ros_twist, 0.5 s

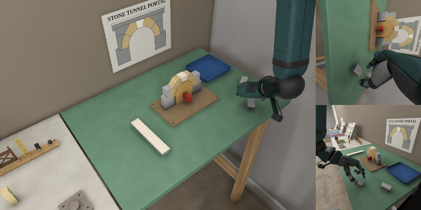R 236 -366 49, -27 -62 -74, 96 -27 -12, 25, tips 15 19 124, 15 75 125, 6 43 74. Base. Camera 360 356 655, 22 -69 -69, -97 -25 -5

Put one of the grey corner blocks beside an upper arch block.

twist: {linear: {x: 0.000, y: -0.002, z: -0.040}, angular: {x: 0.00, y: 0.00, z: 0.00}}
gripper: {position: 0.018}
thumb: {thumb_x: 0.000, thumb_y: 0.011, thumb_z: 0.000}
index: {index_x: 0.000, index_y: -0.008, index_z: -0.001}
middle: {middle_x: 0.000, middle_y: 0.000, middle_z: 0.000}
cmd_vel: {linear: {x: 0.000, y: 0.000}, angular: {z: 0.000}}
